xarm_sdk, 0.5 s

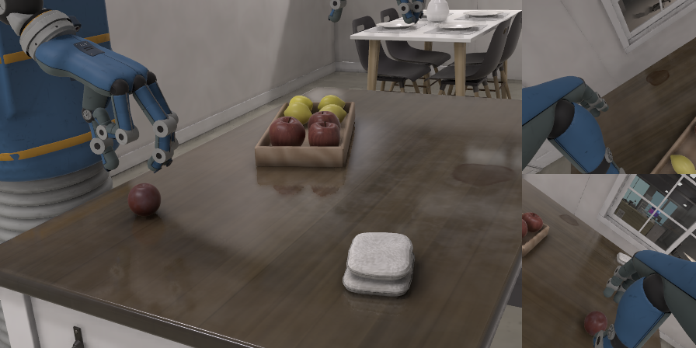R 651 -345 105, 12 1 -99, 99 8 12, 77, tips 26 22 198, 42 124 200, 11 125 199, -19 65 105. L 814 324 259, 0 -1 -100, -100 0 0, 154, tips 26 17 196, 37 -167 198, 7 -168 200, -22 -169 194. Camera 1364 -1111 429, -49 80 -34, 86 50 -6
right.set_servo_cartesian([651.2, -344.9, 104.7, 172.9, 0.1, 94.9])
right.set_gripper_position(424)
right.move_thumb(26.3, 22.1, 198.1)
right.move_index(41.6, 124.0, 199.5)
right.move_middle(10.6, 125.1, 199.2)
right.move_ring(-18.7, 64.6, 105.3)
left.set_servo_cartesian([813.8, 324.4, 258.8, 179.9, -0.4, -90.1])
left.set_gripper_position(850)
left.move_thumb(26.5, 17.3, 196.4)
left.move_index(37.1, -167.1, 198.5)
left.move_middle(7.1, -167.7, 199.6)
left.move_ring(-22.0, -168.5, 193.7)

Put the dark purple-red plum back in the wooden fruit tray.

right.set_servo_cartesian([650.7, -344.4, 104.6, 172.9, 0.1, 94.9])
right.set_gripper_position(431)
right.move_thumb(26.5, 22.8, 198.2)
right.move_index(41.6, 126.8, 199.8)
right.move_middle(11.6, 126.8, 200.1)
right.move_ring(-18.4, 65.0, 106.8)
left.set_servo_cartesian([814.0, 324.9, 260.0, 179.9, 0.0, -90.0])
